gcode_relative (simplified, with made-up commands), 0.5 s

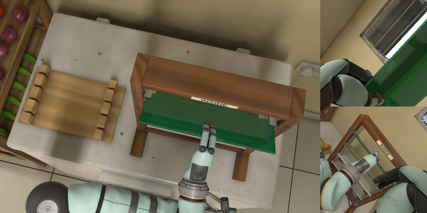R 311 -145 1353, 0 0 -100, 100 0 0, 81, tips 13 -10 103, 18 89 104, 3 90 105. L 537 -124 1261, 94 -9 -31, -32 -1 -95, 0, tips 12 -35 105, 21 -46 105, 6 -46 106. Base. Camera 347 -17 2026, 29 0 -96, 8 -100 2

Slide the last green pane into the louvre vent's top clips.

T2 G91 G1 X44.8 Y-6.7 Z-27.2 A0.1 B-0.3 C0.5 S0.0
